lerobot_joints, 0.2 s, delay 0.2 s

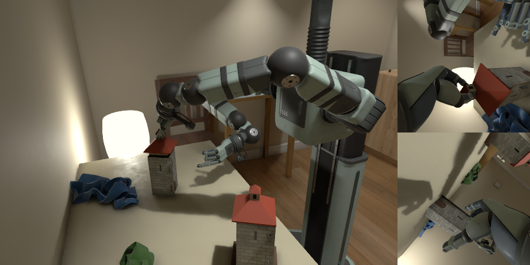R joints 86 24 66 135 28 105 -123, 446 -61 95, 84 -47 -25, 50 87 3, 60, tips 12 -10 103, 13 89 104, 5 36 62, -8 34 55. L joints 125 6 39 69 -15 -45 -102, 581 -65 218, 43 -27 -86, 49 87 -2, 7, tips 13 -24 104, 14 -50 105, 5 -37 53, -9 -36 46. Torso joints 666. Base. Camera 721 756 568, -29 -87 -40, -94 33 -5
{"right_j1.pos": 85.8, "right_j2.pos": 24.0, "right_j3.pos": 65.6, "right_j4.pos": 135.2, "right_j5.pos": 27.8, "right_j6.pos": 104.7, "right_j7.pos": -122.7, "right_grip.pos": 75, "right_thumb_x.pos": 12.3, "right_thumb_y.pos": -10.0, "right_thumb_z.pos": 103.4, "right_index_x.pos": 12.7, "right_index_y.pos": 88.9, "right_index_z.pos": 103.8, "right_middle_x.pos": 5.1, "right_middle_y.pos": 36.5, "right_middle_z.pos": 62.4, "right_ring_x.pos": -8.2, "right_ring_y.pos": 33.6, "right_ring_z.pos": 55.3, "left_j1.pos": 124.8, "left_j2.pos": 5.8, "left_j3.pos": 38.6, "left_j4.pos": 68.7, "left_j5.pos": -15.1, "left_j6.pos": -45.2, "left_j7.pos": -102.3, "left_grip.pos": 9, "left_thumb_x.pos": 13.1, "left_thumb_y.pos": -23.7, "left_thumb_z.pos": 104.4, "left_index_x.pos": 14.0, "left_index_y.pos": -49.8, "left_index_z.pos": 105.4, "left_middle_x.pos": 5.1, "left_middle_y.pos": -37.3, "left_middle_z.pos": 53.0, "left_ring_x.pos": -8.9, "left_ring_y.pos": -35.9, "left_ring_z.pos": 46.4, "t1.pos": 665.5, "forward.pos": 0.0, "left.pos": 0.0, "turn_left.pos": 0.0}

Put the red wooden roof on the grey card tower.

{"right_j1.pos": 85.8, "right_j2.pos": 23.9, "right_j3.pos": 65.6, "right_j4.pos": 135.2, "right_j5.pos": 27.8, "right_j6.pos": 104.7, "right_j7.pos": -122.7, "right_grip.pos": 75, "right_thumb_x.pos": 12.4, "right_thumb_y.pos": -9.6, "right_thumb_z.pos": 103.7, "right_index_x.pos": 12.7, "right_index_y.pos": 89.0, "right_index_z.pos": 103.7, "right_middle_x.pos": 5.1, "right_middle_y.pos": 36.5, "right_middle_z.pos": 62.5, "right_ring_x.pos": -8.3, "right_ring_y.pos": 33.6, "right_ring_z.pos": 55.4, "left_j1.pos": 123.4, "left_j2.pos": 5.8, "left_j3.pos": 37.9, "left_j4.pos": 69.1, "left_j5.pos": -15.7, "left_j6.pos": -43.8, "left_j7.pos": -103.2, "left_grip.pos": 0, "left_thumb_x.pos": 17.0, "left_thumb_y.pos": -51.8, "left_thumb_z.pos": 93.2, "left_index_x.pos": 18.2, "left_index_y.pos": -22.6, "left_index_z.pos": 91.3, "left_middle_x.pos": 5.0, "left_middle_y.pos": -37.3, "left_middle_z.pos": 53.6, "left_ring_x.pos": -8.9, "left_ring_y.pos": -35.5, "left_ring_z.pos": 46.8, "t1.pos": 665.6, "forward.pos": 0.0, "left.pos": 0.0, "turn_left.pos": 0.0}
